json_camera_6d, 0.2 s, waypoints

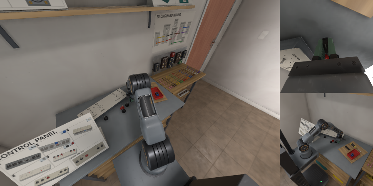R -81 65 929, 0 70 71, 72 49 -49, 13. Base. Camera 750, 0 -71 -71
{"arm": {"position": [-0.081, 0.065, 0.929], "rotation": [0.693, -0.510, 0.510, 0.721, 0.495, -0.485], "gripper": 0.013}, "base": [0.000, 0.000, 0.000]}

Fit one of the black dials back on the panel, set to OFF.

{"arm": {"position": [-0.084, 0.041, 0.908], "rotation": [0.654, -0.534, 0.535, 0.756, 0.467, -0.458], "gripper": 0.000}, "base": [0.000, 0.000, 0.000]}
